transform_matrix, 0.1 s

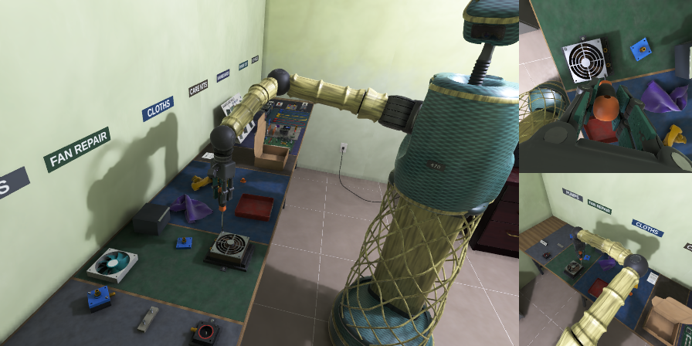R 734 -557 238, 1 0 -100, 1 -100 0, 31. Base. Camera 1353 160 858, -66 -58 -48, -68 73 6
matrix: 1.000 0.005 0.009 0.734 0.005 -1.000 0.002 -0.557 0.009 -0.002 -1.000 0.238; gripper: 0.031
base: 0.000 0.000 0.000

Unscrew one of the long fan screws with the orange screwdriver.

matrix: 0.975 -0.220 0.009 0.735 -0.220 -0.975 0.001 -0.551 0.009 -0.003 -1.000 0.250; gripper: 0.000
